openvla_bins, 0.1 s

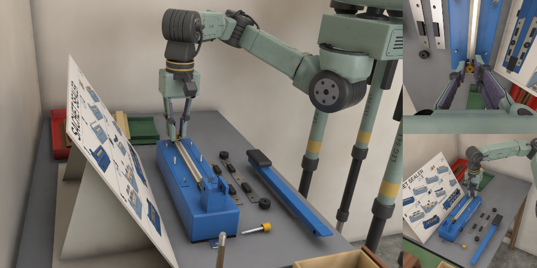R -59 -8 884, -7 91 40, -93 9 -37, 17. Base. Camera 1201, 7 -91 -40

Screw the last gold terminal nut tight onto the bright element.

128 128 128 128 128 128 66 128 128 128
